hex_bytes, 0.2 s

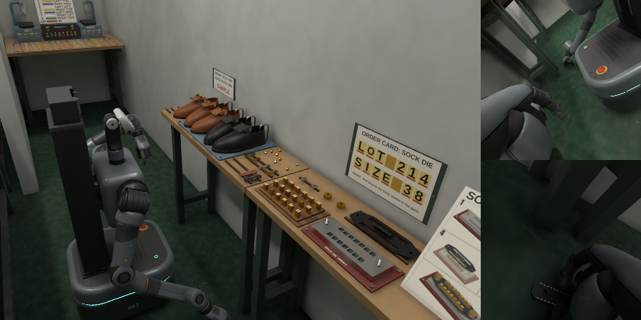R -50 1485 1114, 0 100 0, 100 0 -7, 8, tips 18 28 107, 25 61 109, 6 44 72, -13 40 64. L -527 1009 1832, 2 100 1, -64 0 77, 45, tips 17 -4 124, 27 -88 125, 6 -44 75, -13 -40 66. Base. Camera 1485, 2 48 88, 100 -3 0

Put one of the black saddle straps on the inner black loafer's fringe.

800800800800800800FFF7FD8118007FA7F07FE8008017DD7FF8017DD80080080080080080088D800800800800800800800800800800800800800800800
